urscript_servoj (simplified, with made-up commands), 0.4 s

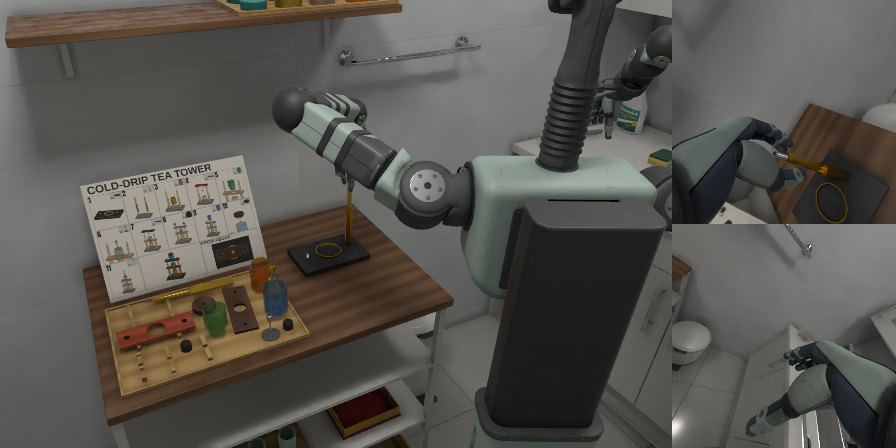R joints 163 52 57 126 75 -16 -20, 418 -236 428, 0 0 -100, 100 0 0, 81, tips 13 -10 103, 18 89 104, 3 90 105, -11 90 102. L joints 132 56 38 109 49 15 -29, 529 338 219, 0 -4 -100, -97 -25 1, 30, tips 12 -18 105, 20 -61 106, 5 -61 105, -8 -34 55. Torso joints 757. Base. Camera -768 360 879, 85 1 -52, 1 -100 0
right: servoj([2.8530, 0.9033, 1.0027, 2.2001, 1.3098, -0.2774, -0.3482])
right: rq_move(0)
right: set_thumb([0.013, -0.010, 0.103])
right: set_index([0.018, 0.089, 0.104])
right: set_middle([0.003, 0.090, 0.105])
right: set_ring([-0.011, 0.090, 0.102])
left: servoj([2.3040, 0.9726, 0.6602, 1.8962, 0.8547, 0.2627, -0.5050])
left: rq_move(160)
left: set_thumb([0.012, -0.018, 0.105])
left: set_index([0.020, -0.061, 0.106])
left: set_middle([0.005, -0.061, 0.105])
left: set_ring([-0.008, -0.034, 0.055])
set_torso([0.757])
set_base([0.000, 0.000, 0.0000])

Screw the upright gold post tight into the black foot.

right: servoj([2.8544, 0.9061, 1.0025, 2.2021, 1.3103, -0.2774, -0.3483])
left: servoj([2.2039, 0.5275, 0.6428, 1.7380, 1.2525, 0.1296, 0.4950])
left: rq_move(161)
left: set_index([0.019, -0.061, 0.105])
left: set_ring([-0.009, -0.034, 0.055])
set_base([0.000, 0.000, 0.0001])
